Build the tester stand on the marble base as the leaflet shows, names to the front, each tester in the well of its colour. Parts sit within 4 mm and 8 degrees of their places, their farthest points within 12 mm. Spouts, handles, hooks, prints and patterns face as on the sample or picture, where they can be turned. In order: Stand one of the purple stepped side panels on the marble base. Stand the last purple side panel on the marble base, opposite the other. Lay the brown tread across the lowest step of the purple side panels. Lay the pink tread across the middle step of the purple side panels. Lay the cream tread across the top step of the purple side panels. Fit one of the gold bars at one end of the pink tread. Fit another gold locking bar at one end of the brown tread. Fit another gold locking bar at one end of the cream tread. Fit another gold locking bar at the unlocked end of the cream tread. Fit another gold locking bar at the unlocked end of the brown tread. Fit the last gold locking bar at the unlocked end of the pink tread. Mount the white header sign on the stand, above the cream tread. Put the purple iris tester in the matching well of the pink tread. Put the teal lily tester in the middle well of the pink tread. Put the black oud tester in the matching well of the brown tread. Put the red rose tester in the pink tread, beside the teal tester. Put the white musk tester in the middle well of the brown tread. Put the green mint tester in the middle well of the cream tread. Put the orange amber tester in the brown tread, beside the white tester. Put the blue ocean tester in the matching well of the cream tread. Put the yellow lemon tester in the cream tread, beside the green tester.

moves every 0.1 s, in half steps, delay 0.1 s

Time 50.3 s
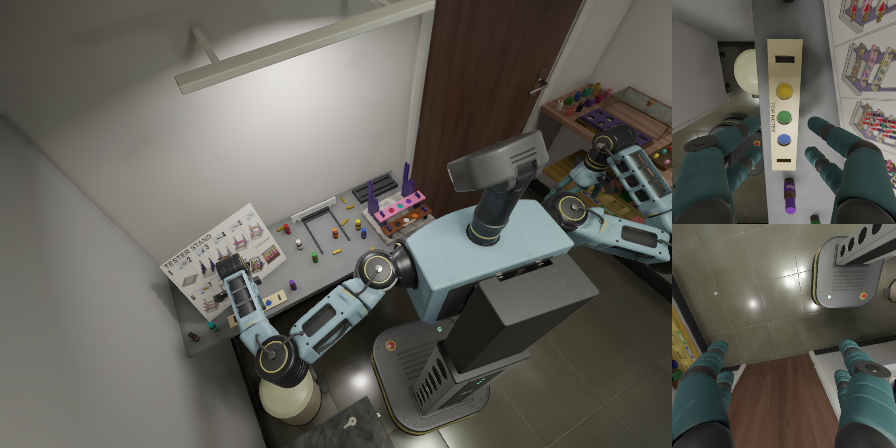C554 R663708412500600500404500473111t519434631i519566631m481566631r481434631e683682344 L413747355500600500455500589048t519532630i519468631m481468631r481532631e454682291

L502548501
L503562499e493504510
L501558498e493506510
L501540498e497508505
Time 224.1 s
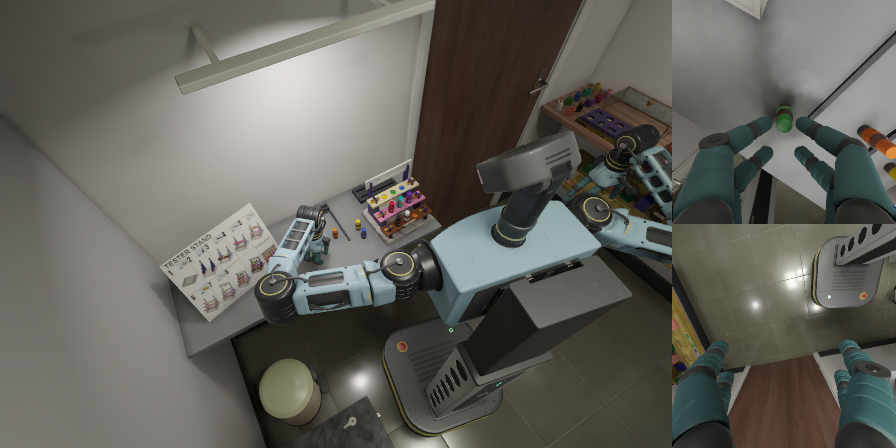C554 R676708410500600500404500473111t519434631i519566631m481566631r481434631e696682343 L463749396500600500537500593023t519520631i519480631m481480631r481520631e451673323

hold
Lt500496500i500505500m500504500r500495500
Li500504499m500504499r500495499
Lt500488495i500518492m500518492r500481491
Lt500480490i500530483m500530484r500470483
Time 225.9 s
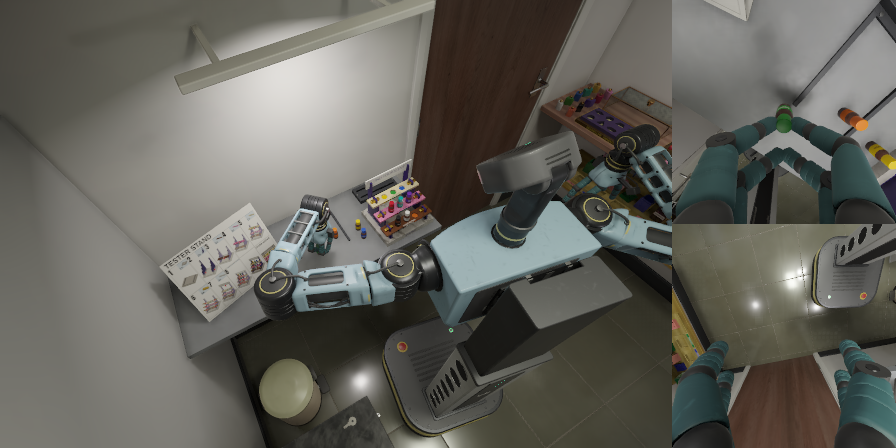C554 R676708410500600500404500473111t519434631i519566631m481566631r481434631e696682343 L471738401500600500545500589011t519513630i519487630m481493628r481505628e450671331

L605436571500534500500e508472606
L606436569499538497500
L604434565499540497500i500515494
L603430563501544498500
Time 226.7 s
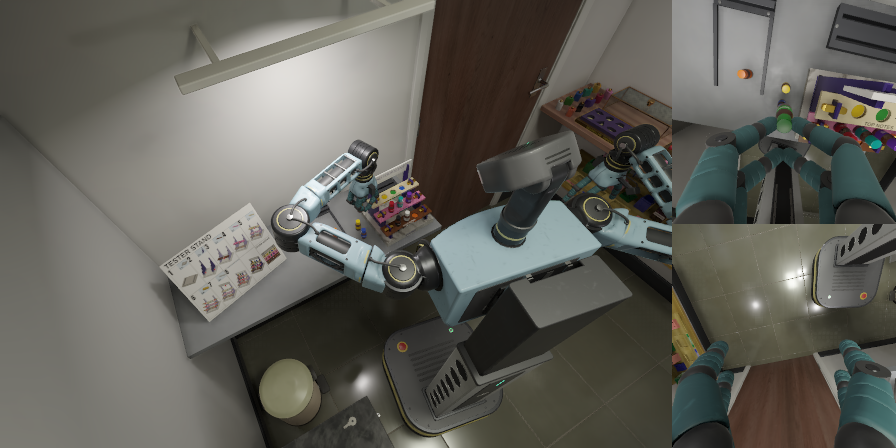C554 R676708411500600500404500473111t519434631i519566631m481566631r481434631e696682343 L509714426499600499583501555011t519514630i519487630m481493628r481505628e462660370

L611490569501538498500
L605508566501530498500
L585518553503520499500
L558518539503514499500
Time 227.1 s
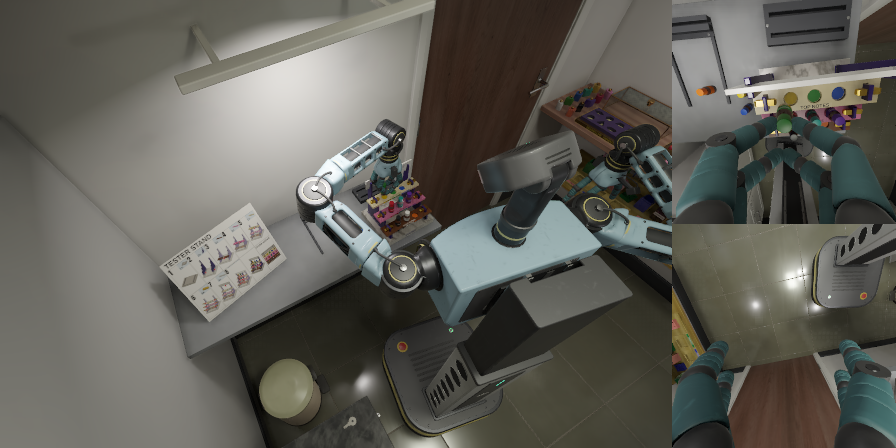C554 R676709411500600500404500473111t519434631i519566631m481566631r481434631e696682343 L529712439499600498594501534011t519514630i519487630m481493628r481505628e477658386

L530514520
hold
hold
hold
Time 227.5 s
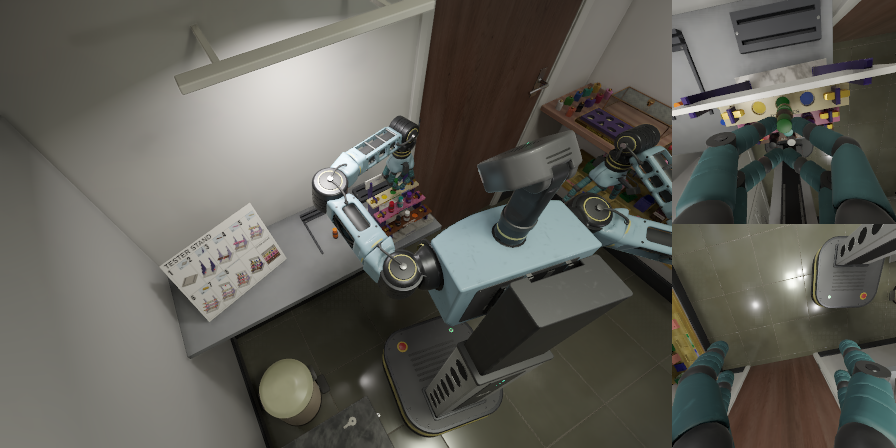C554 R676708411500600500404500473111t519434631i519566631m481566631r481434631e696682343 L535715443499600499595501530011t519514630i519487630m481493628r481505628e481659389

hold
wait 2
L496498498
hold
L497498496
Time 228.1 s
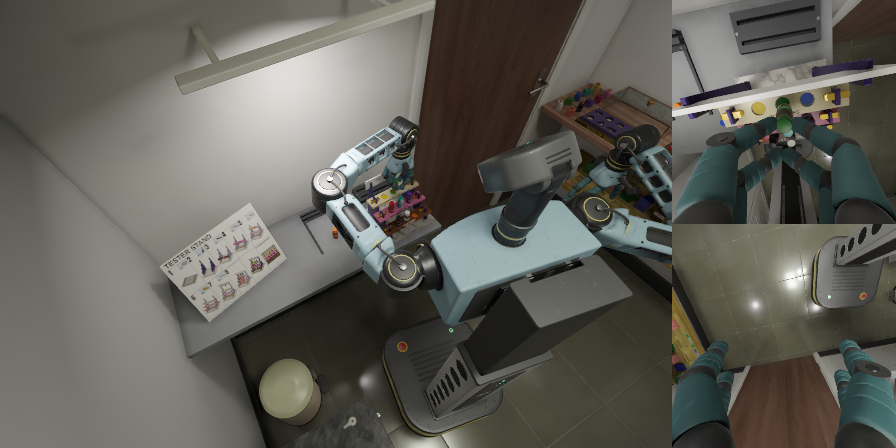C554 R676708411500600500404500473111t519434631i519566631m481566631r481434631e696682343 L534715443500600499595501530011t519514630i519487630m481493628r481505628e481659388

L497498496
hold
hold
L496514500
L495526502
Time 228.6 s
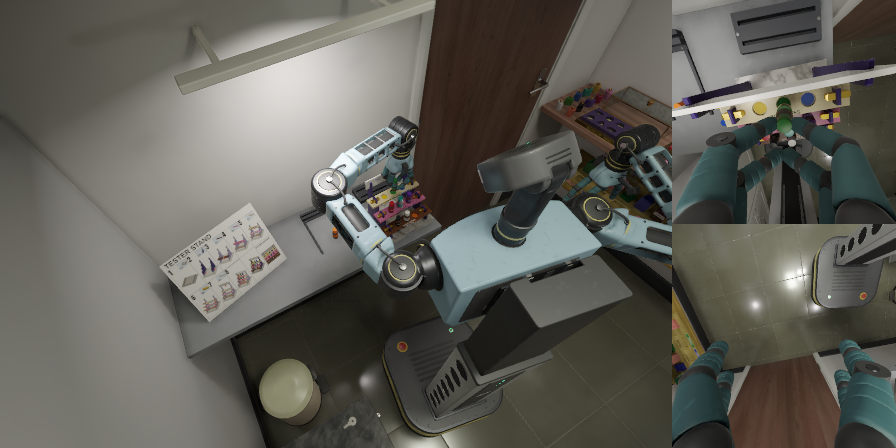C554 R676708411500600500404500473111t519434631i519566631m481566631r481434631e696682343 L534715443499600499595501530011t519514630i519487630m481493628r481505628e480660388

L495532502
L496526500501500498500t500494498i500511496m500504498r500496498
L496516498t500498499i500504498m500502499r500499499
Lt500501500i500499500m500499500r500501500
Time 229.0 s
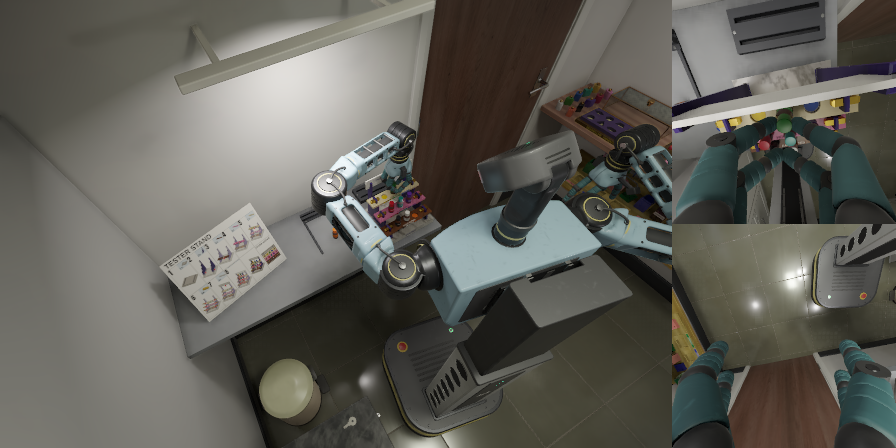C554 R676709411500600500404500473111t519434631i519566631m481566631r481434631e696682343 L533720443500600499595500530012t519514630i519486631m481493628r481506628e480662389

Lt500503500i500497500m500497500r500503500
Lt500504500i500496500m500496500r500504500
hold
Lm500495501r500507501
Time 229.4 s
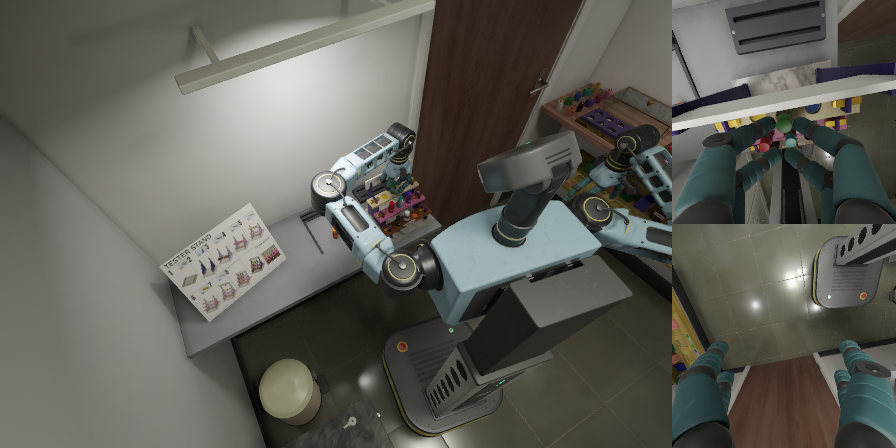C554 R676709411500600500404500473111t519434631i519566631m481566631r481434631e696682343 L533720443500600500595500530019t519518630i519482631m481489628r481509628e480662388

L499500497i500498500m500493502r500508502
Lt500501500m500493502r500508502
Lt500501501m500494502r500506502
hold
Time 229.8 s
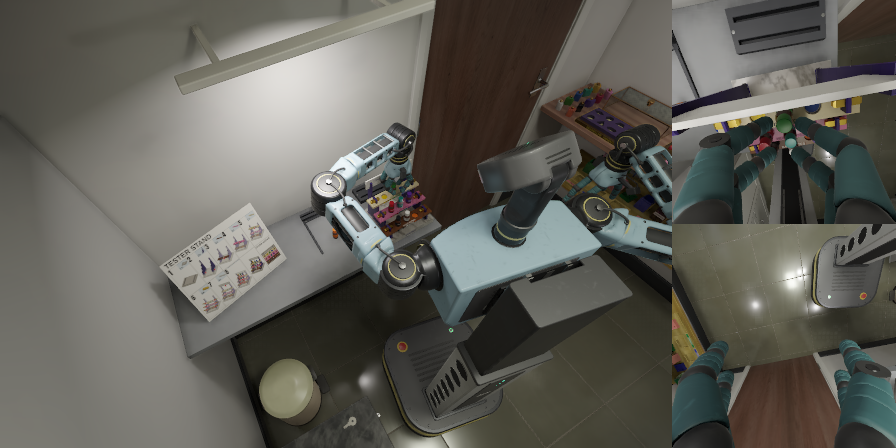C554 R676708411500600500404500473111t519434631i519566631m481566631r481434631e696682343 L533721443500600500595500530022t519519631i519481631m481482630r481517630e480662388

Li500499500
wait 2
L497478496r500501500
L493462492
L473462474
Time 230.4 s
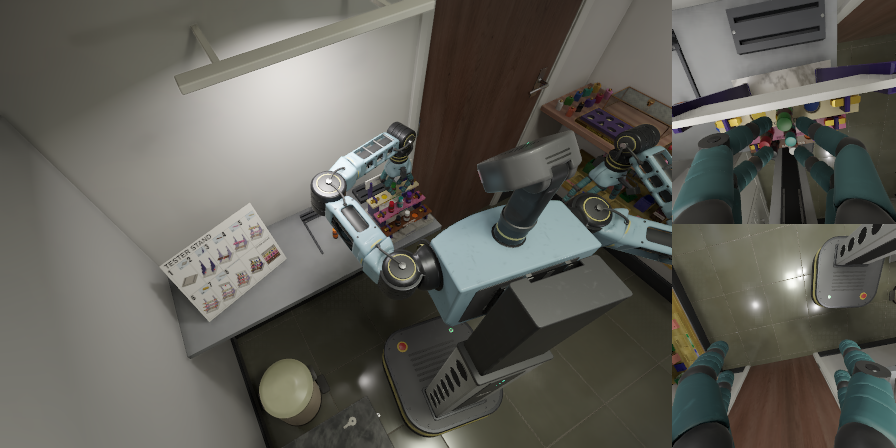C554 R676709411500600500404500473111t519434631i519566631m481566631r481434631e696682343 L533717443500600500595500530024t519520631i519480631m481481631r481520631e480661388

L446478456
L413504439500502500500
L389524431500504500500e417510416
L375544432500506500500e420518406
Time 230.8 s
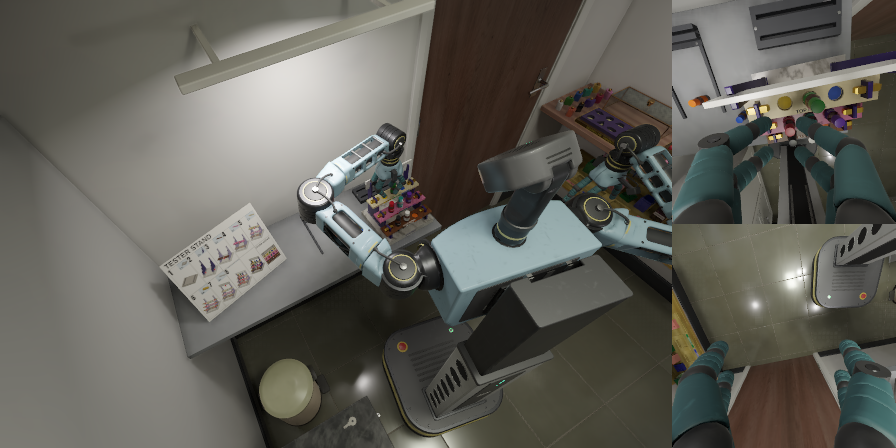C554 R676709411499600500404499473111t519434631i519566631m481566631r481434631e696682343 L523716436500600500595500530024t519520631i519480631m481481631r481520631e472660382

L370554441497506501500e430524405
L370564450497508501500e443530410
L372568456499510502500e452532410
L375572459499512502500e464530418
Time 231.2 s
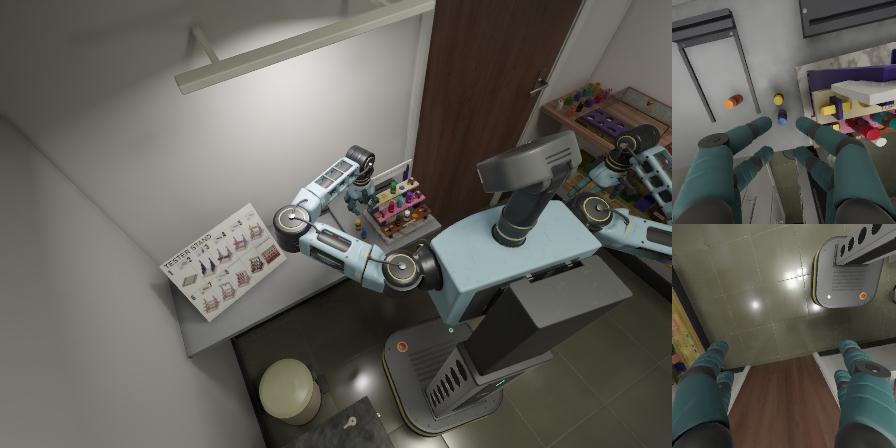C554 R676708411499600500404499473111t519434631i519566631m481566631r481434631e696682343 L497728425501600500597499525024t519520631i519480631m481481631r481520631e456666360

L385572460499514502500e472526424
L409562466499516502500
L438548472502514501500
L465526484502510501500
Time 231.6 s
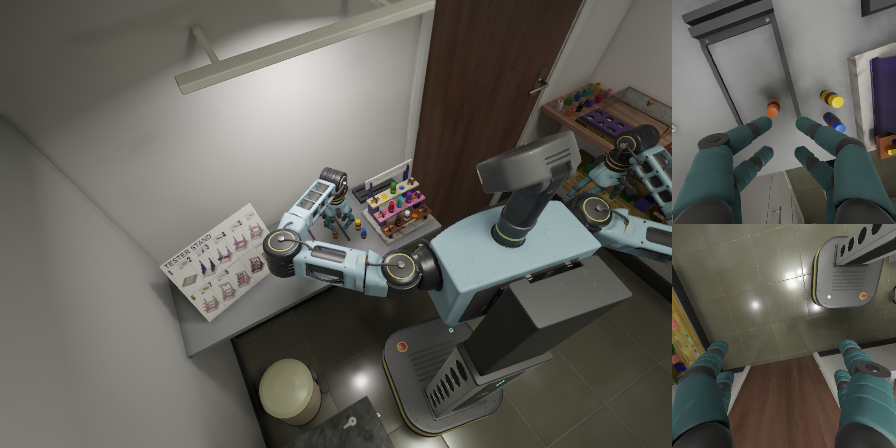C554 R676708410500600500404500474111t519434631i519566631m481566631r481434631e696682343 L479739419500600500599500516024t519520631i519480631m481481631r481520631e452670349

L487510491
hold
hold
hold
hold
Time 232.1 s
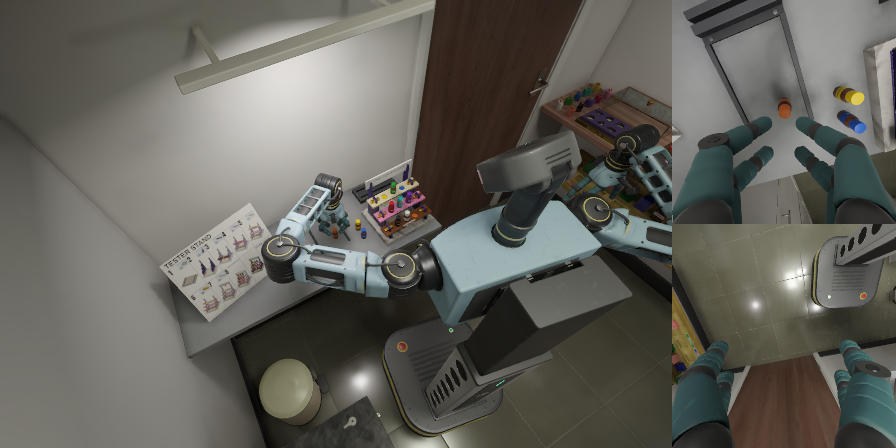C554 R676708411500600500404500473111t519434631i519566631m481566631r481434631e696682343 L478741418500600500599500514024t519520631i519480631m481481631r481520631e452671347

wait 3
L503518499
L503538499499498502500
L503548499
L501546498
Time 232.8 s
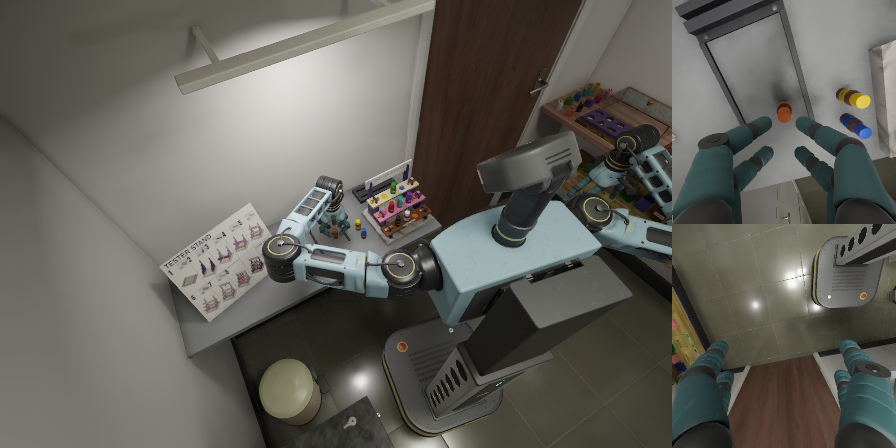C554 R676708411500600500404500473111t519434631i519566631m481566631r481434631e696682343 L478746418499600499599501514024t519520631i519480631m481481631r481520631e452672349

L498528499
L499512497
hold
Lt500495499i500504500m500504500r500496500
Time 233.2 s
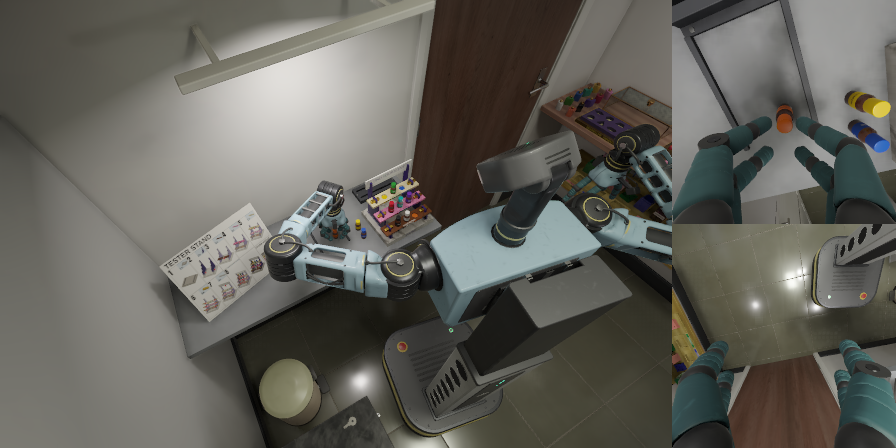C554 R676708411500600500404500473111t519434631i519566631m481566631r481434631e696682343 L478750418499600500599501515024t519520631i519480631m481481631r481520631e453673350

L501500498t500495499
Lt500495500i500504500r500496500
Lt500500501i500502500m500501500r500499500
Lt500493498i500512496m500511496r500488496
